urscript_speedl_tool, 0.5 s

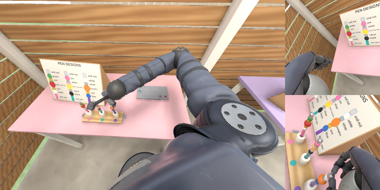R -179 462 298, -1 100 -1, -68 0 73, 2, tips 17 35 106, 18 58 108, 7 45 63, -10 42 56, -22 41 51. L -514 181 53, 0 100 0, 56 0 -83, 96, tips 15 12 123, 21 -106 124, 4 -106 125, -13 -107 122, -28 -104 102. Base. Head -34 52. Camera 622, 0 79 62, 100 0 0

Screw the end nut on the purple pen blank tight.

speedl(in_tool([0.001, -0.004, 0.000, 0.00, -0.01, 1.38]), a=5) # right
rq_move(255) # right
set_thumb([0.000, 0.000, 0.000]) # right
set_index([0.000, 0.000, 0.000]) # right
set_middle([0.000, 0.000, 0.000]) # right
set_ring([0.000, 0.000, 0.000]) # right
set_little([0.000, 0.000, 0.000]) # right
speedl(in_tool([0.000, 0.000, 0.000, 0.00, 0.00, 0.00]), a=5) # left
rq_move(0) # left
set_thumb([0.000, 0.000, 0.000]) # left
set_index([0.000, 0.000, 0.000]) # left
set_middle([0.000, 0.000, 0.000]) # left
set_ring([0.000, 0.000, 0.000]) # left
set_little([0.000, 0.000, 0.000]) # left
set_base([0.000, 0.000, 0.000])
set_head([0.00, 0.00])
